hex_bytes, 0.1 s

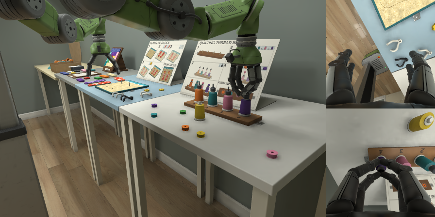R 265 191 711, 3 100 2, -59 0 80, 0, tips 19 -7 146, 18 6 146, -18 10 146, -18 -7 146. L -311 161 1097, 0 100 0, 99 0 14, 126, tips 18 74 147, 18 -74 147, -18 -74 147, -18 74 147. Base. Camera 297, -2 32 95, 100 5 0

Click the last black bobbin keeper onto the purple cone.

7FC7FE7FB800800800FF68007CC80C80083F80980083780A8007B6810800800800800800800000800800800800800800800800800800800800800800800
